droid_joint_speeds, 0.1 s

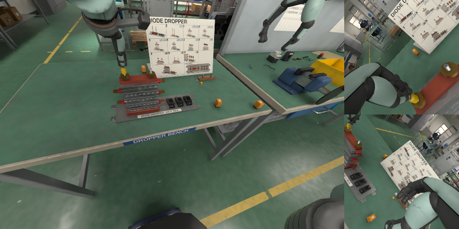R joints 92 104 -27 102 145 -117 60, 465 -370 321, 0 0 -100, 98 21 0, 43, tips 12 12 105, 20 67 105, 6 67 105. L joints 147 41 -107 84 120 -77 93, 610 1 217, 0 0 -100, -100 -1 0, 0, tips 13 -37 104, 20 -42 105, 5 -40 104. Torso joints 119. Base. Camera 235 -29 396, 60 -25 -76, -29 -95 9

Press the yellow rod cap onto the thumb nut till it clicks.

[0.00, 0.00, 0.00, 0.00, 0.00, 0.00, 0.00, 0.47, 0.000, 0.000, 0.000, 0.000, 0.000, 0.000, 0.000, 0.000, 0.000, 0.01, 0.00, 0.00, -0.01, 0.01, -0.01, -0.01, 1.00, 0.000, 0.000, 0.000, 0.000, 0.000, 0.000, 0.000, 0.000, 0.000, 0.000, 0.000, 0.000, 0.00]
